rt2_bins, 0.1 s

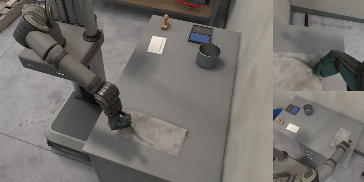R 306 478 29, -48 51 -71, 49 -51 -71, 0, tips 10 31 105, 17 40 105, 4 42 106. Camera 728 668 830, -58 -21 -79, -33 94 0

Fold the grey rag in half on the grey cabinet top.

0 130 129 128 128 128 128 255 128 128 128 128 128 128 128 128 128
